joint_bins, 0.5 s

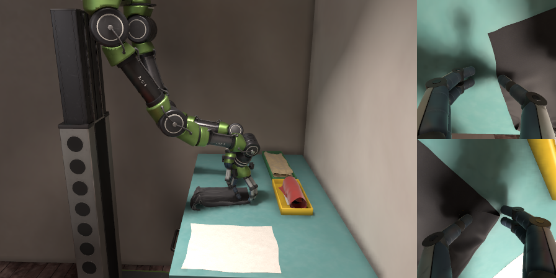R joints -23 25 50 23 -88 57, 544 -10 825, 19 -14 -97, 76 -60 24, 50, tips 0 -34 145, 12 33 146, -12 33 147. L joints -4 8 73 30 -91 71, 490 156 821, 5 13 -99, -35 -93 -14, 40, tips 0 29 145, 12 -28 146, -12 -28 146. Torso joints 768. Base. Camera 469 -1394 1491, -6 96 -28, 100 6 -1

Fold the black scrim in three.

134 126 133 127 123 124 100 128 128 129 128 128 128 128 128 128 128 128 128 128 128 128 86 128 128 128 128 128 128 128 128 128 128 128 128 128
